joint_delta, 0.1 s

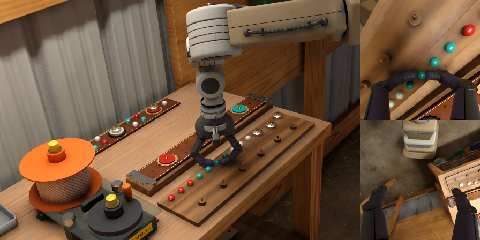R joints 135 -11 -99 91 -70 44 107, 284 16 303, 0 0 -100, 0 100 0, 126, tips 0 -74 146, 0 74 147. L joints 92 71 -121 97 -61 -3 5, 306 495 10, 0 0 -100, 34 94 0, 14, tips 0 18 129, 0 -12 130. Torso joints 581. Base. Camera -618 887 717, 83 -28 -49, -37 -92 -11

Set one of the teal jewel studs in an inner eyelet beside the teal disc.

L503503501502495499500497t500497500i500502499 B500500500
